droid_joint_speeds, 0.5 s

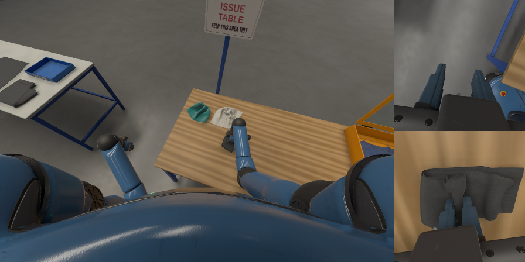R joints 4 13 74 0 -89 -79, 505 -244 31, -4 0 -100, 97 -26 -4, 13. L joints 32 -7 124 2 -96 -42, 400 403 192, 32 15 -93, -15 -97 -21, 42. Torso joints 789. Base. Head 0 60. Camera 97 0 898, 50 0 -87, 0 -100 0

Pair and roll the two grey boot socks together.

[0.00, -0.01, 0.01, 0.00, 0.01, 0.00, 0.95, 0.00, 0.00, 0.00, 0.00, 0.00, 0.00, 0.55, 0.000, 0.000, 0.000, 0.000, 0.00, 0.00]
